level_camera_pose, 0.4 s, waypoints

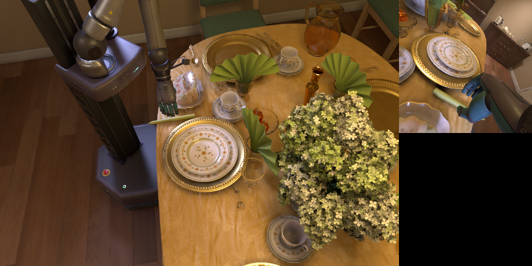R -174 1004 809, 7 100 1, 12 0 -99, 32, tips 15 23 124, 21 70 125, 4 71 125, -12 71 121, -27 73 109. Camera 1080, -6 83 56, 100 7 0
R456751452507600501512500401032t500500500i500500500m500500500r500500500l500500500

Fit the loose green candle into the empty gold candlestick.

R455766451507600501512500401032r500501500
